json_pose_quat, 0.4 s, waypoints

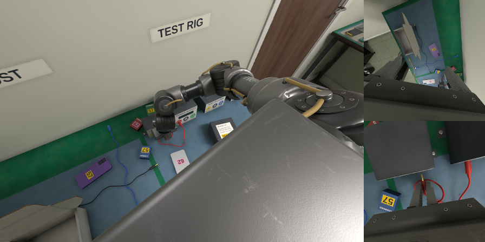R 467 -215 44, 25 -5 -97, -17 -99 1, 11. L 480 279 482, 0 0 -100, 76 -65 0, 110. Base. Camera 106 -44 770, 43 -34 -84, -62 -79 0
{"right": {"position": [0.467, -0.215, 0.044], "rotation": [0.014, 0.988, -0.083, 0.130], "gripper": 0.011}, "left": {"position": [0.480, 0.279, 0.482], "rotation": [0.001, 0.908, 0.418, 0.001], "gripper": 0.110}, "base": [0.000, 0.000, 0.000]}

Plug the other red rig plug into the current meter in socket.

{"right": {"position": [0.477, -0.216, 0.044], "rotation": [0.013, 0.988, -0.083, 0.130], "gripper": 0.000}, "left": {"position": [0.480, 0.280, 0.482]}}
